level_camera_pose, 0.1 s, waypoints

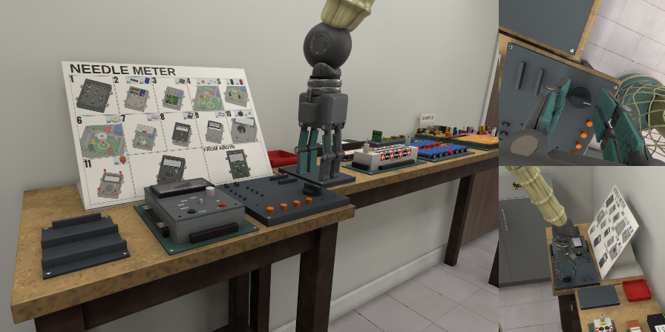R 142 166 619, 0 100 0, 61 0 -79, 46. Camera 219, 0 26 97, 100 -2 0
R535541405500600500561500421046

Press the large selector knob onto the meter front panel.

R536542405500600500561500421046
